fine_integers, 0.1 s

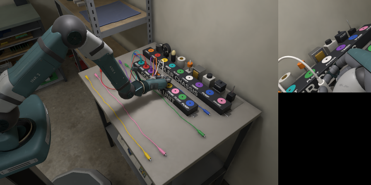R 712 142 904, 63 70 -32, 74 -68 -2, 0, tips 18 36 105, 19 57 108, 7 45 62. Base. Camera 349 -540 1537, 23 69 -69, 92 -38 -8
71212,14191,90430,-20441,-8774,-14428,1,1802,3590,10534,1873,5688,10789,650,4495,6224,0,0,0

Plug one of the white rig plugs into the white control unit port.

70854,14208,89813,-20482,-8736,-14359,0,2103,5452,9443,2303,3771,9371,650,4483,6212,-7,0,2
